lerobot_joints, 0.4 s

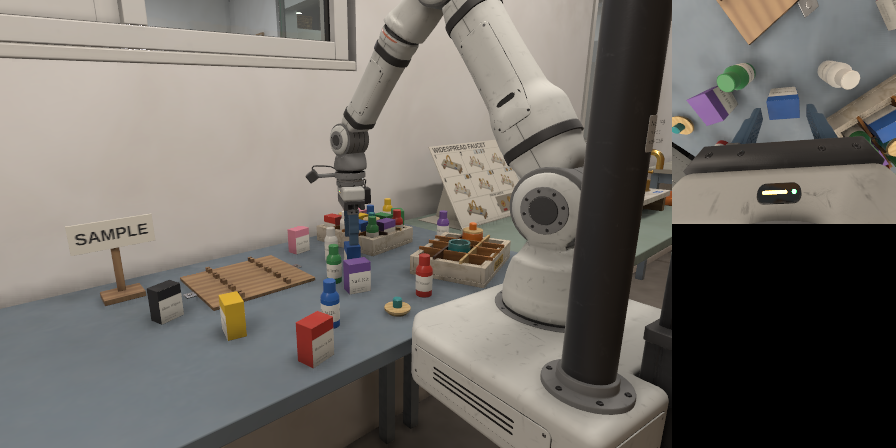R joints -8 26 115 0 39 -58, 526 65 86, 0 0 -100, 91 -41 0, 64. Torso joints 520. Base. Camera -288 583 368, 83 -49 -25, -51 -86 -3
{"j1.pos": -7.9, "j2.pos": 25.9, "j3.pos": 115.3, "j4.pos": 0.3, "j5.pos": 38.9, "j6.pos": -58.3, "grip.pos": 58, "t1.pos": 520.5, "forward.pos": 0.0, "left.pos": 0.0, "turn_left.pos": 0.0}

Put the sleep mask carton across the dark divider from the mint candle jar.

{"j1.pos": -7.9, "j2.pos": 28.9, "j3.pos": 116.1, "j4.pos": 0.3, "j5.pos": 35.3, "j6.pos": -58.6, "grip.pos": 33, "t1.pos": 520.6, "forward.pos": 0.1, "left.pos": 0.0, "turn_left.pos": 0.0}
